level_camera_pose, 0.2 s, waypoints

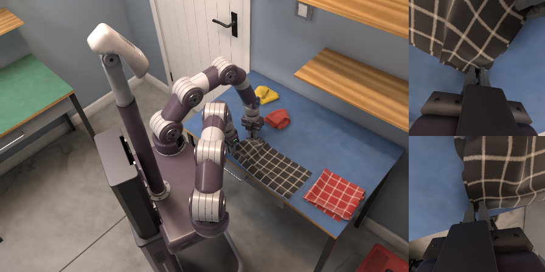R 11 1292 996, 12 99 -7, 64 -13 -75, 12. L 123 1292 1079, 6 100 -7, -85 9 52, 11. Base. Camera 2066, -7 76 65, 100 9 0
R503823499512599493564487425012 L531823520506600493415509552011 B500500500

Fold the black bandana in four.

R504823498514599491564484425005 L532823519508599491415512552002 B500501500
